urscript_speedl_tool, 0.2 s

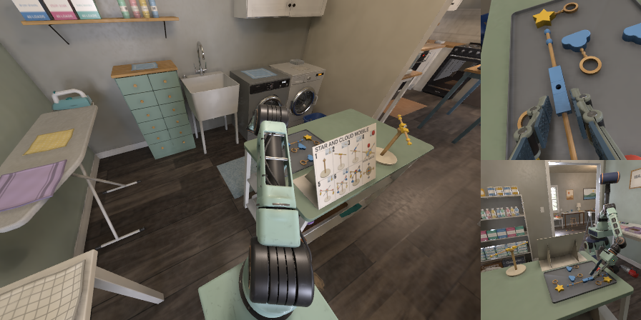R 251 636 801, 65 69 33, 45 0 -89, 30. Base. Head -27 44. Camera 1501, 0 70 72, 100 0 0

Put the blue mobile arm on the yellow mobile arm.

speedl(in_tool([-0.009, 0.000, 0.057, 0.00, 0.00, 0.00]), a=5)
rq_move(199)
set_base([0.000, 0.000, 0.00])
set_head([0.00, 0.00])
